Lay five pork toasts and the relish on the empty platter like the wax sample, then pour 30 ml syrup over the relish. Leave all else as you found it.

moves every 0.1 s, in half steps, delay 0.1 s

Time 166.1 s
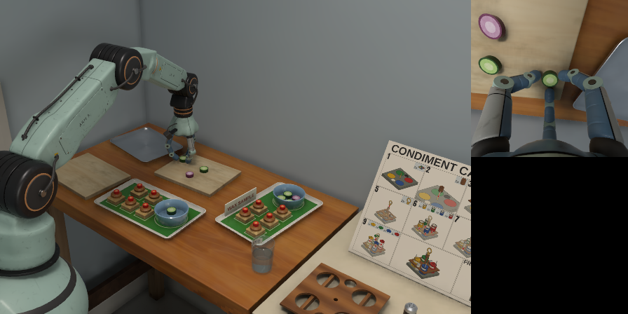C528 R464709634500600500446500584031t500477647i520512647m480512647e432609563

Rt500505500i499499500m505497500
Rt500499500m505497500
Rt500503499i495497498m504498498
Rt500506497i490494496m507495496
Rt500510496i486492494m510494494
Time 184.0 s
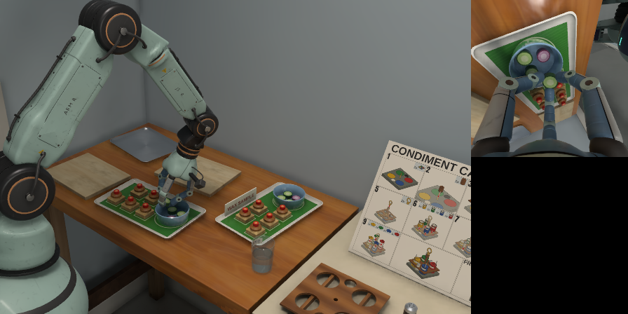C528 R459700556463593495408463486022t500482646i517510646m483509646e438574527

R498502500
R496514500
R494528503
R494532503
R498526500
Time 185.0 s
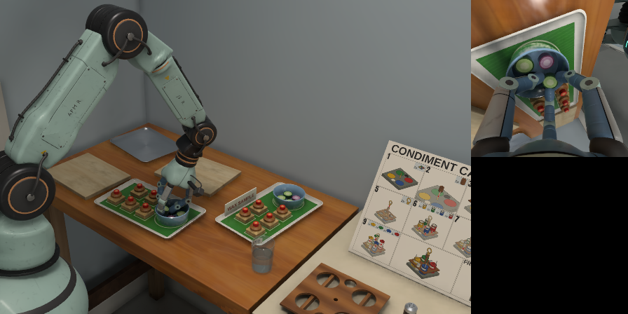C528 R458706557463593494408463486022t500482646i517510646m484510646e441578529

Rt500502499i497498499m502499499
Rt500499500i501501500m499500500
Rt500497500i502502500m497501500
Rt500496500i503502500m497502500
Rt500497500
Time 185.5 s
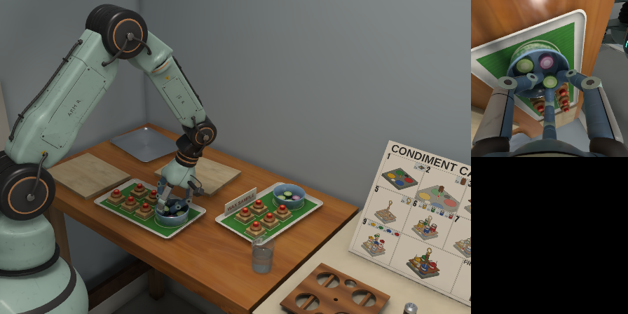C528 R458706557463593494408463486026t500480646i519511647m482510645e441578529

R500502500i501501500m497502500
hold
R500498500t500498501m497502501
R506486501
R512468501m497501501
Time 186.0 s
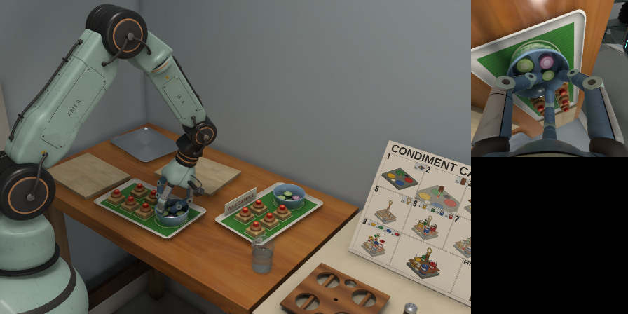C528 R458706557463593494408463486031t500477646i521512647m480512645e441578529

R516442496500506498500t500499500m500500501
R521424488500512496500t500499500
R535424470501518492500
R555432452501526490500
R568452443499530488500
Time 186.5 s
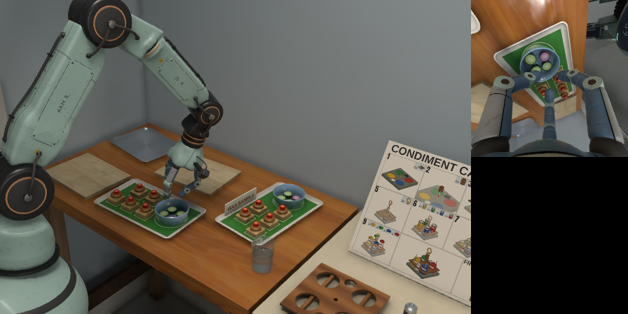C528 R466689552467595499406467496032t500476647i521512647m479512647e435569521

R574472438499530486500
R574486438497532486500
R574492438497534486500m499500500
R574498440494534485500
R572500440494532485500
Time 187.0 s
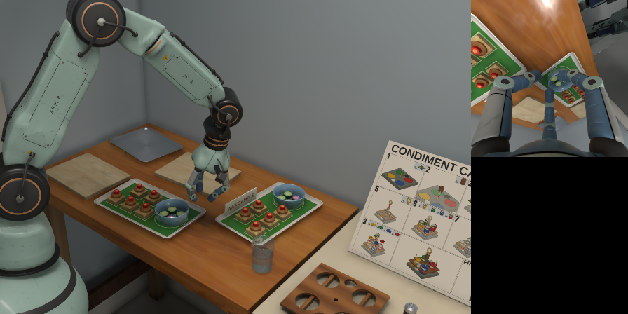C528 R488683534482598506406481529032t500476647i521512647m479512647e436566510

R574502440493532487500
R576500438493532487500
R578502436493532487500
R580502435493530487500
R578506438493526489500
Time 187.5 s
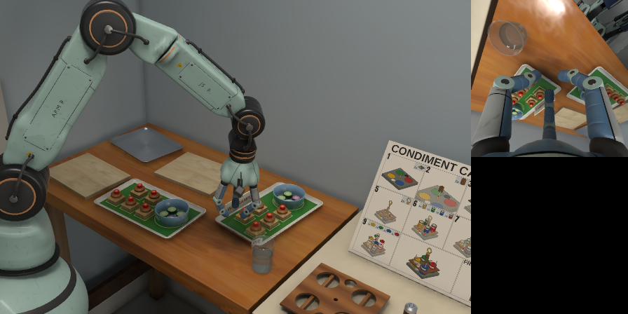C528 R507683519493600504416492554033t500476647i521512647m478512647e441568506

R572510442493522491500
R554512456493516493500
R535514472496510496500
R517510486
hold
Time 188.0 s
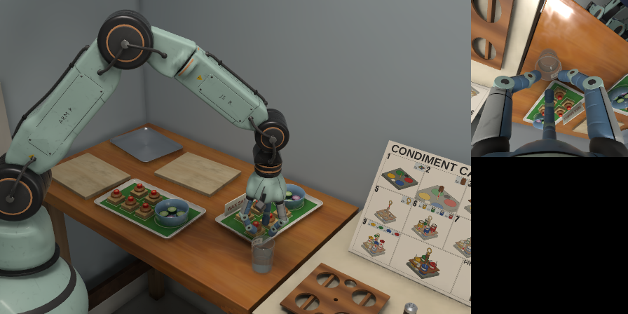C528 R522686507499600500426499567033t500476647i521512647m478512647e451574503

R500500500500500498500
hold
hold
R500504500t500494500i505503500m496503500
R500510500t500482500i516509500m485509500
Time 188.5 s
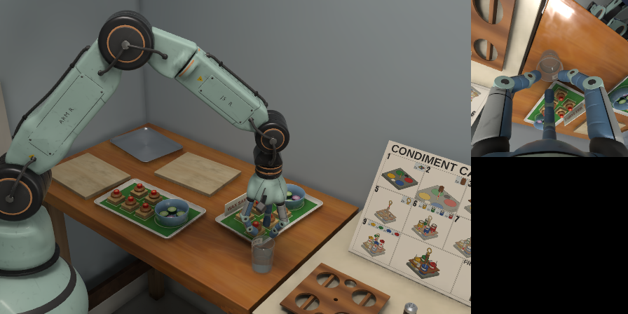C528 R522686507500600500426500567033t500476647i521512647m478512647e451574502

R500512500t500482500i516509500m485509500
R500512502
R500512502
R500512500
R500512500
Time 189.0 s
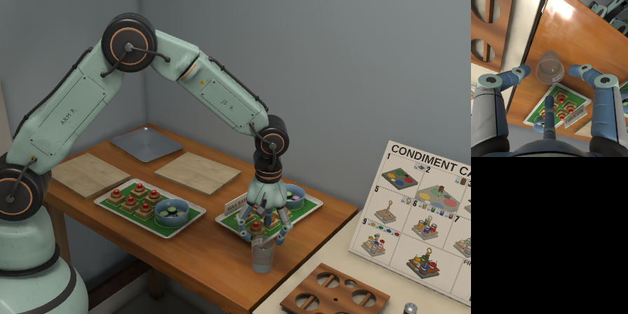C528 R523689507500600500426500567070t500457647i537522647m463521647e452575503

R500514500
R500524500
R500534500
R500538500
R500536500
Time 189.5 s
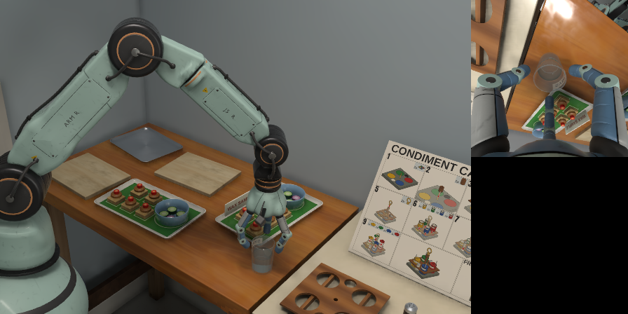C528 R522696507500600500426500567070t500457647i537522647m463521647e455578503

R500528500
R500518500
hold
hold
hold
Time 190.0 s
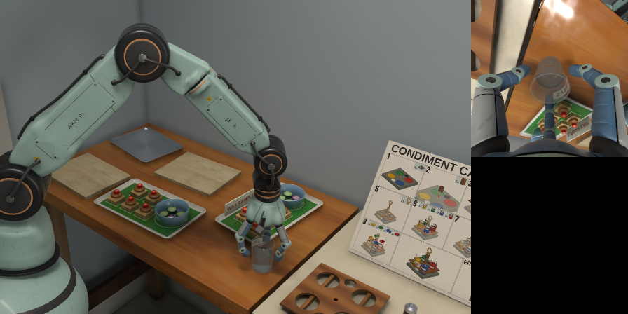C528 R522701507500600500426500567070t500457647i537522647m463521647e458580504

Rt500505500i496497500m504498500
hold
Rt500505500i496497500m504497500
Rt500505500i495498500m504497500
Rt500505500i495498500m505497500
Rt500506500i495497500m505498500
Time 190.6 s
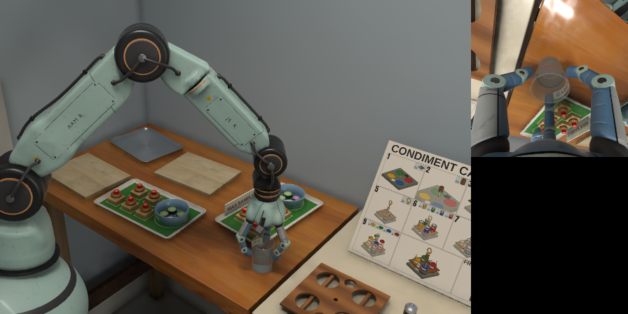C528 R522701507500600500426500567058t500464647i532519647m468518647e458580504

Rt500506500i495497500m505498500
Rt500500499i500499500m505497500
Rt500499499i500500499m505497500
Rm505497500
Rt500507499i492495498m506497498
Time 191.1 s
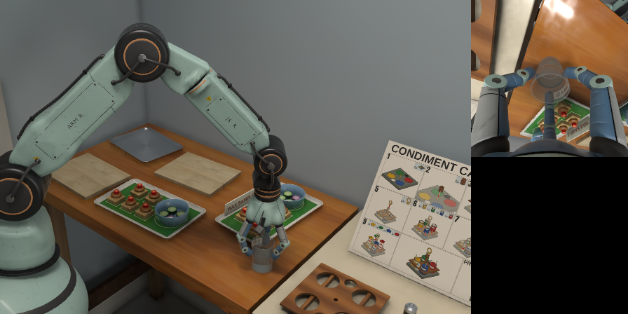C528 R522701507500600500426500567051t500465647i531518647m474515647e458580504

Rt500517495i479487492m518489491
Rt500526490i468481484m529483482
Rt500528488i466480481m532482480
R500494500
R500482500m531482481
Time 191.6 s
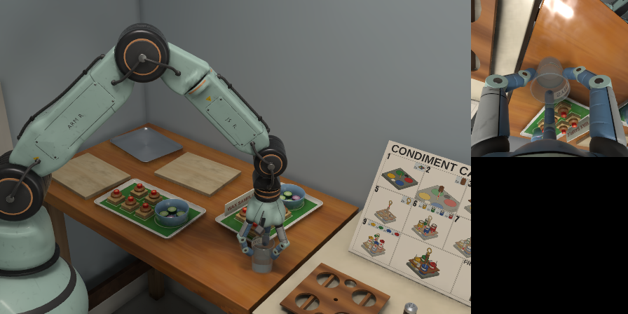C528 R522701507500600500426500567046t500468646i529517646m476514646e458580504

R494468505498500498500i466481481
R487456511495500494500
R470454525491498491500
R454460539489498489500
R441470550486498485500
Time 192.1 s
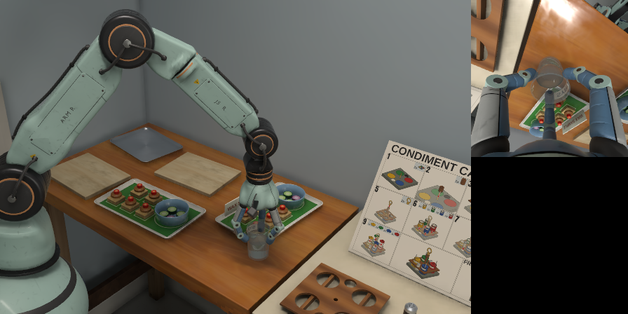C528 R518692511505600496425507566046t500468646i529517646m476514646e450574505

R434480557484496484500
R432488559482496482500
R432494559482496480500
R432498557484496480500
R430500560484498480500
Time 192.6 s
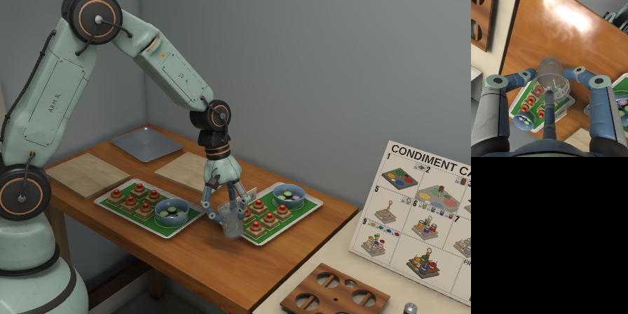C528 R500688526523595481426530561046t500468646i529517646m476514646e433565512

R430502560482498480500
R432502559482498480500
R434502557484498482500
R433504555486498483500
R441506550490498485500
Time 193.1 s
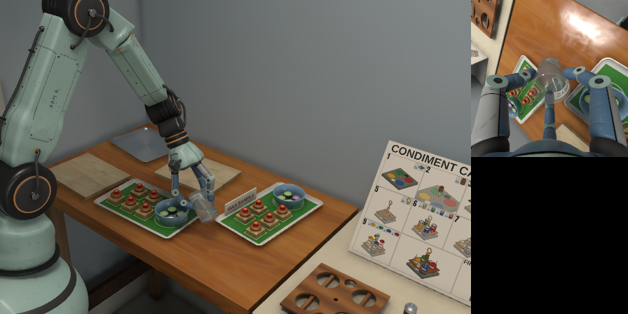C528 R482688541541585467433552552046t500468646i529517646m476514646e423564521

R448508546493498489500
R459510534493498493500
R472512523
R485512512498500498500
R494506505
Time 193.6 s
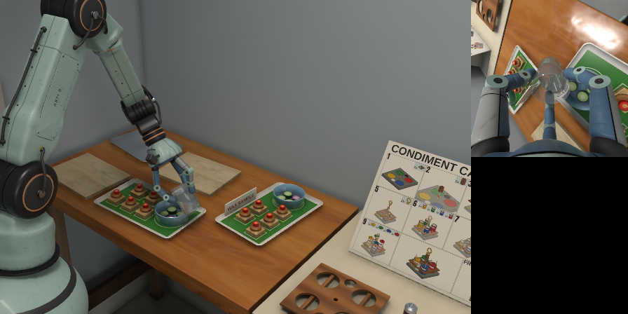C528 R471690550548579463437561548046t500468646i529517646m476514646e419568530

hold
R500498500
hold
hold
hold
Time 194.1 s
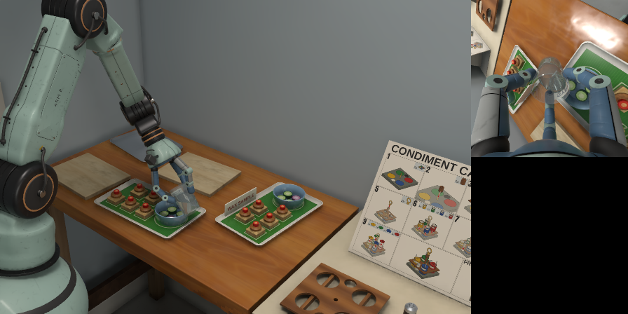C528 R471691551549579463437561548046t500468646i529517646m476514646e419568531

R500500500500500498500
hold
Ri465481481m530482482
hold
hold
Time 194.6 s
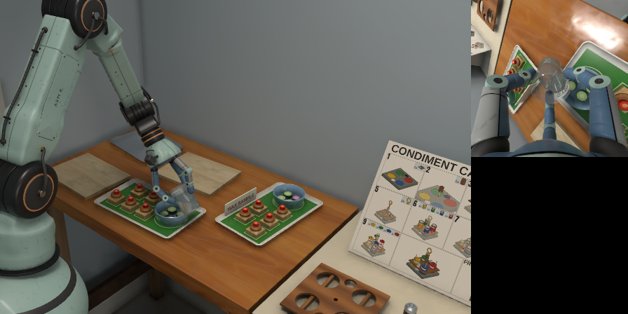C528 R471691551549579463437562547046t500468646i528518646m476514646e419568532

hold
hold
hold
hold
hold
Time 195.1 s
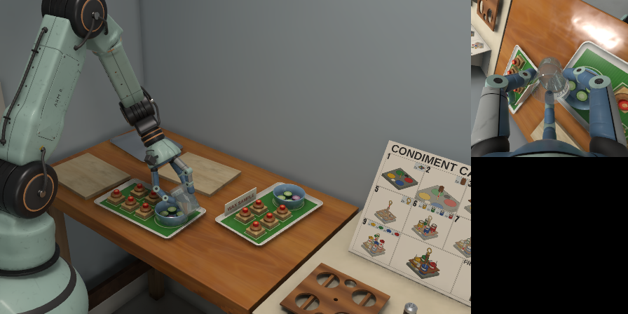C528 R471691551549579463437562548046t500468646i528518646m476514646e419568532

hold
R498508504495500492500
R495516511488500485500
R495520511486500481500
R497520506486500479500
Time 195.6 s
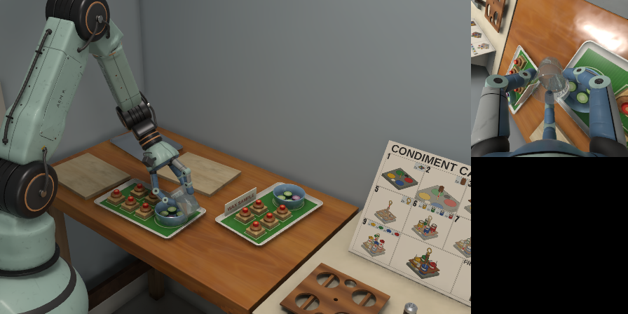C528 R470693552555573459442568544046t500468646i528518646m476514646e420571536

R498516502486500481500
R498510500488500485500
R498506500491500491500
R498504500495500492500
R498502500495500494500
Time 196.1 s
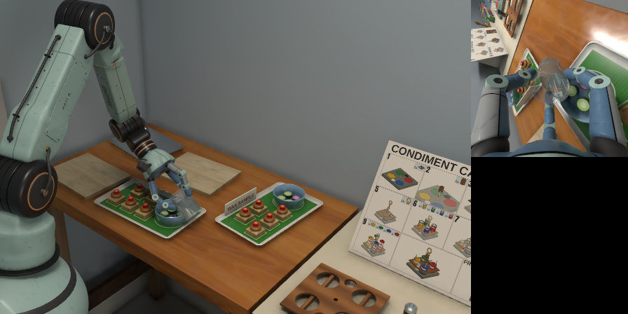C528 R470696552563560452452580536046t500468646i528518646m476514646e420579546

R498502500495500494500
R498502502495500494500
R500502502495500494500
R500502500495500494500
R498502500495500494500
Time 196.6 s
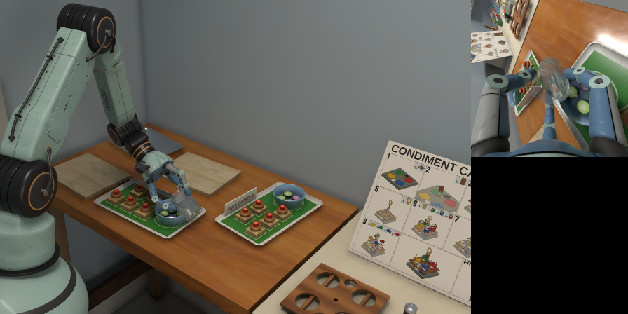C528 R470696552567555449456584533046t500468646i528518646m476514646e420582550

R498502500495500494500
R498502500497500494500t500527488i467479481m531482480
R498502500497500494500
R500500500495500494500
R500502502495500494500
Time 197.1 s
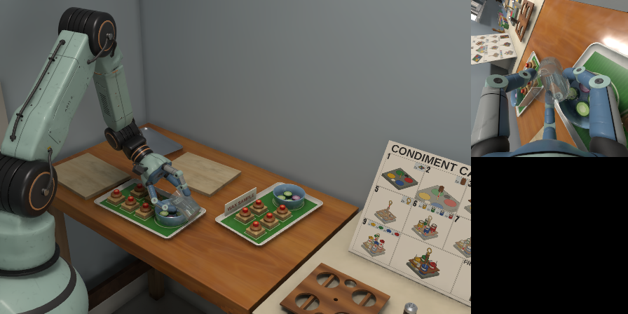C528 R470697552569549448461587530046t500468646i529517646m476514646e419585552

R498502502495500494500
R498502500495500494500
R498502500495500494500
R498500500495500494500
R498500502495500494500
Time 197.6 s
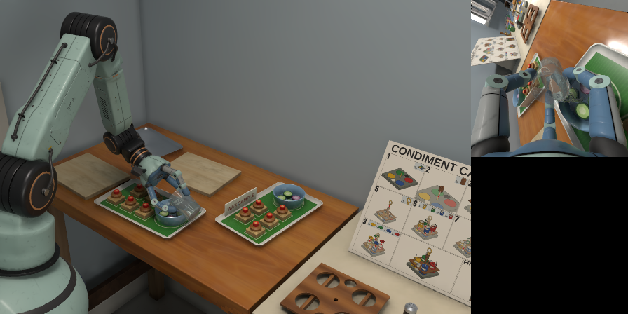C528 R469697552572544446465590526046t500468646i529517646m476514646e419588555

R500502502495500494500
R500502500495500494500
R498502500495500494500
R498500500495500494500
R498500500495500494500
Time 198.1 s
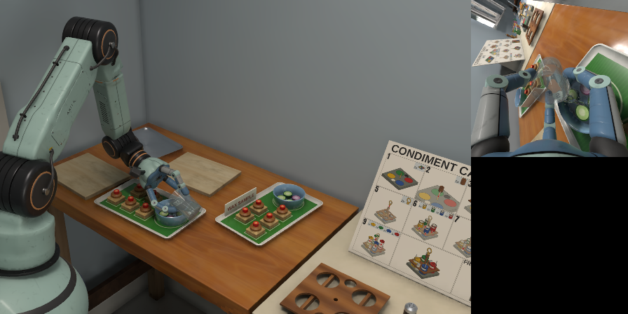C528 R469697553574538444470593523046t500468646i529517646m476514646e419592558

hold
R500502500498500496500
R500500500
R500500502500500500500
hold
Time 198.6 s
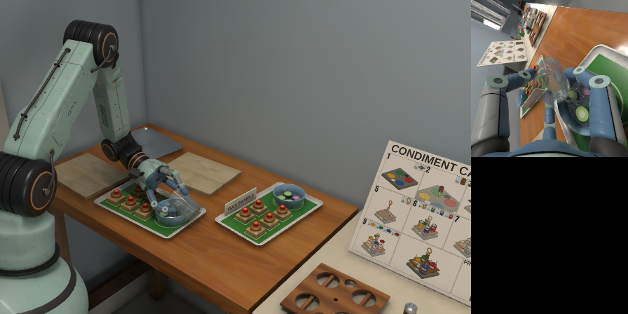C528 R469698553575534443473594521046t500468646i529517646m476514646e419594560

hold
hold
hold
hold
hold
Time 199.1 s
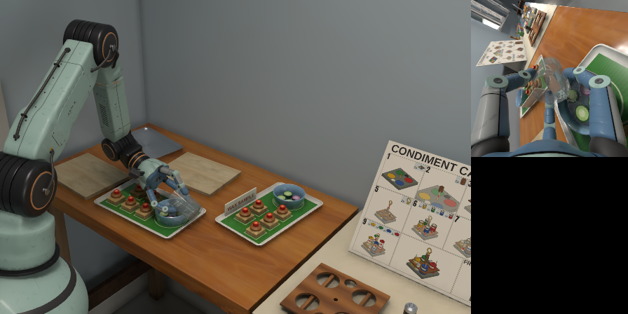C528 R469698553575535443472594521046t500468646i529517646m476514646e419594560

hold
hold
hold
hold
hold
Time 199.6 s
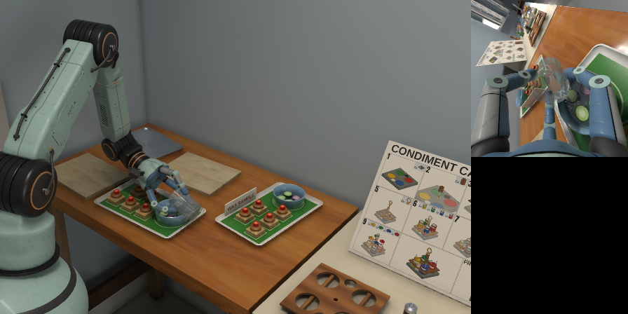C528 R469698553575535443472594521046t500468646i529517646m476514646e419594560

R500498498504500504500
R502496498507500509500
R504494498512500515500
R504492496516500520500
R504488496519500524500
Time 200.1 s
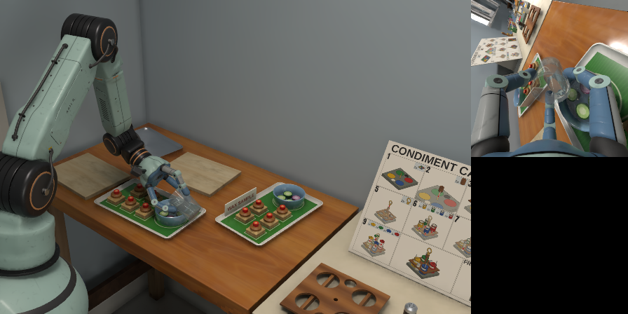C528 R470697553571545446464589527046t500468646i529517646m477514646e419589556

R504488498519500526500
R506484497519500526500
R504480496519500526500
R504476496521500528500
R504474498521500526500
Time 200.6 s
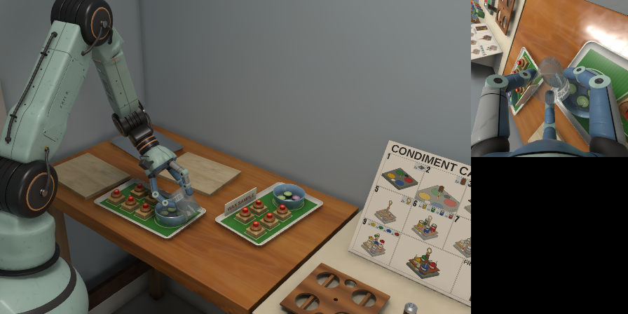C528 R470694552557570456444572542046t500468646i529517646m477514646e420575542

R502480500514500515500
R500492500505500506500
hold
hold
hold
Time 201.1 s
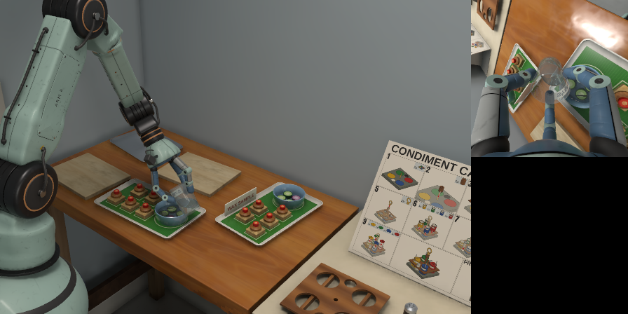C528 R470691552550578463438562547046t500468646i529517646m477514646e419569532

hold
hold
hold
hold
hold
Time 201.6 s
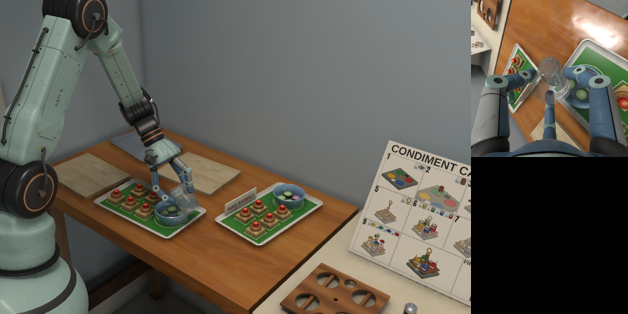C528 R470691552550578463438562547046t500468646i529517646m477514646e419569533

hold
hold
R509498491
R520498482502500504500
R533498470505502508500
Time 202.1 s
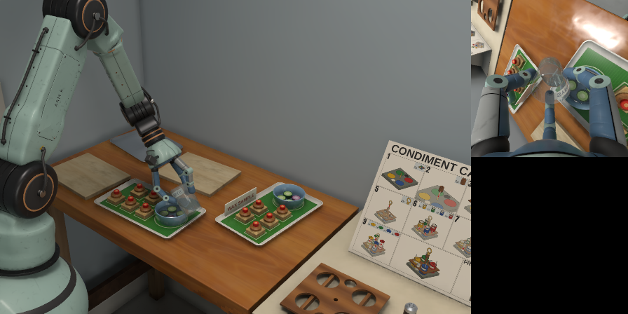C528 R472691551549579463437562547046t500468646i529517646m477514646e420569532

R546498461507502509500
R557496452511502513500
R564496443514502517500
R570496438516504520500
R572496438518504522500
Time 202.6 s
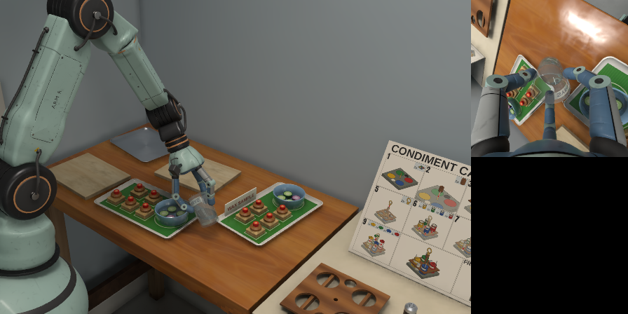C528 R486691538538588470431548554046t500468646i529517646m477514646e425566523

R570496438519504524500
R570496438521502524500
R570498440520502522500
R570500438518504522500
R570502438518502520500
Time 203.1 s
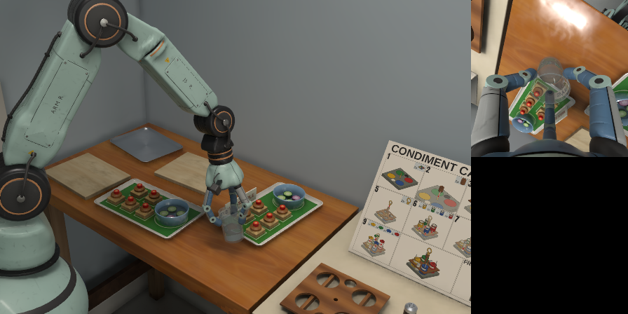C528 R505691522516598486426521564046t500468646i529517646m477514646e435567513

R568502441516502516500
R559504448513502513500
R548506457509502511500
R535510470507500507500
R524512481
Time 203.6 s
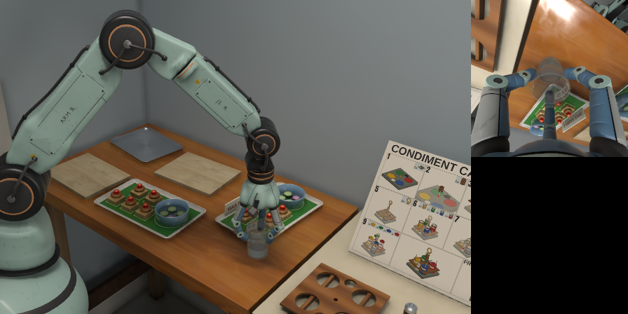C528 R520692509501600499426502567046t500468646i529517646m477514646e451574505

R511508491
R502502498500500500500
hold
hold
R500510500
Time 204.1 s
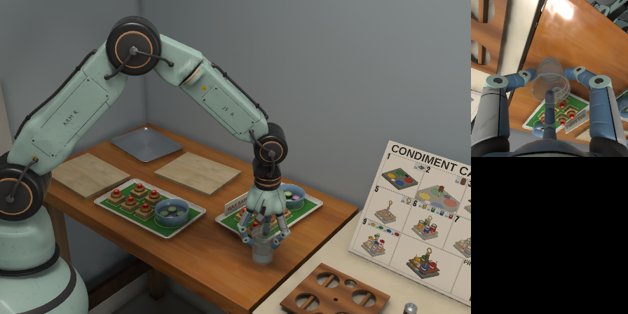C528 R522694507500600500426500567046t500468646i529517646m477514646e454577503

R502522502
R502528502
R502526502
R500522500
R500516500
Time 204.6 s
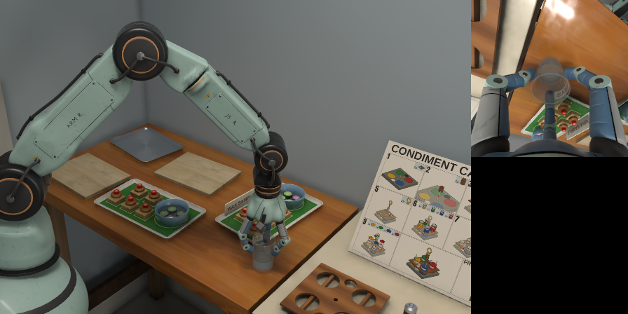C528 R523700507500600500426501567046t500468646i529517646m477514646e457580504

R500508500
hold
hold
R500502500t500514495i481490493m517490492
Rt500501500i499500500m501500500
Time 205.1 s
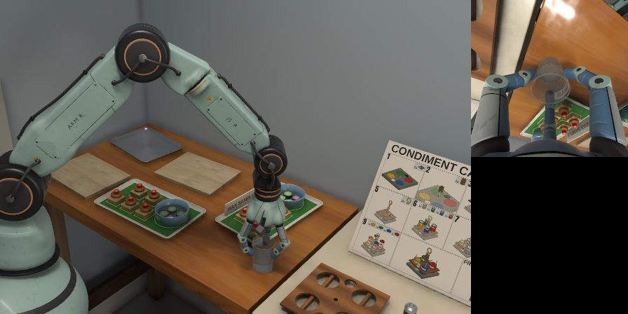C528 R523701507500600500426501567046t500468646i529517646m477514646e458581504

Rt500498500i502501500m498501500
Rt500496500i503502500m497502500
Rt500491500i507504500m489506500
Rt500490500i507504500m488507500
Rt500495500i504502500m492504500
